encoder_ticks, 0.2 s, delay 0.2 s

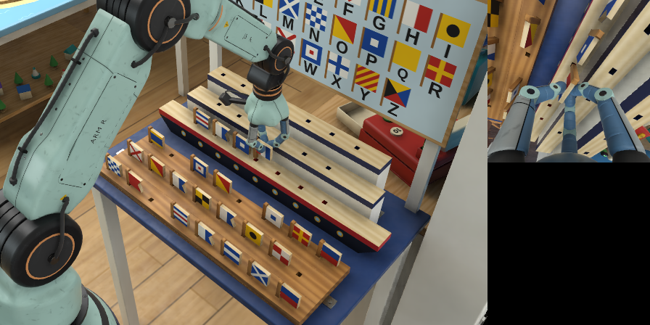R joints 1 28 94 1 46 -1, 518 -5 880, 5 1 -100, 100 -2 5, 3, tips 0 -13 145, 5 6 143, -5 6 143. Torso joints 214. Base. Camera -236 -592 1733, 55 47 -69, 67 -74 2
2058,2362,3114,2060,2572,2042,3,0,-13,145,5,6,143,-5,6,143,214,0,0,2048

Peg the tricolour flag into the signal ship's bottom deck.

2057,2372,3118,2054,2556,2042,5,0,6,135,-11,-6,130,11,-6,130,214,0,0,2048
